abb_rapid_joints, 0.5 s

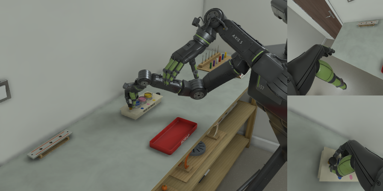R joints 40 24 -2 70 -12 -93 59, 570 -483 72, 0 0 -100, 31 -95 0, 13, tips 15 27 124, 16 66 124, 7 44 66, -10 41 58, -22 40 53. L joints 114 18 -75 81 76 -99 60, 534 44 450, 0 0 -100, -100 0 0, 96, tips 15 12 123, 21 -106 124, 4 -106 125, -13 -107 122, -28 -104 102. Torso joints 450. Base. Camera 964 929 885, -28 -84 -46, -95 31 0
T_ROB_R: MoveAbsJ [40.4,24.2,-2.5,70.2,-12.1,-93.0,58.5], vmax, fine, tool0;
T_ROB_R: g_MoveTo 12.9;
T_ROB_R: Set_thumb [14.7,26.9,124.0];
T_ROB_R: Set_index [16.4,66.1,124.5];
T_ROB_R: Set_middle [6.6,43.5,65.8];
T_ROB_R: Set_ring [-9.5,41.3,58.0];
T_ROB_R: Set_little [-21.8,39.6,52.6];
T_ROB_L: MoveAbsJ [113.9,18.4,-74.7,80.8,75.7,-98.6,59.6], vmax, fine, tool0;
T_ROB_L: g_MoveTo 96.0;
T_ROB_L: Set_thumb [15.1,12.0,123.1];
T_ROB_L: Set_index [21.1,-105.7,124.2];
T_ROB_L: Set_middle [4.0,-106.2,125.3];
T_ROB_L: Set_ring [-12.5,-106.9,121.5];
T_ROB_L: Set_little [-28.1,-104.4,102.2];
Set_torso [450.1];
Set_base [0.0,0.0,0.0];

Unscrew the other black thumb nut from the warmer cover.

T_ROB_R: MoveAbsJ [51.0,18.5,-1.8,52.7,-25.2,-101.3,81.1], vmax, fine, tool0;
T_ROB_R: g_MoveTo 0.0;
T_ROB_R: Set_thumb [16.8,41.2,120.7];
T_ROB_R: Set_index [17.0,56.5,121.7];
T_ROB_R: Set_middle [6.6,43.2,69.4];
T_ROB_R: Set_ring [-9.5,40.2,60.7];
T_ROB_R: Set_little [-20.1,39.7,54.6];
T_ROB_L: MoveAbsJ [114.0,18.4,-74.7,81.0,75.8,-98.8,59.8], vmax, fine, tool0;
Set_base [0.0,-0.1,0.0];
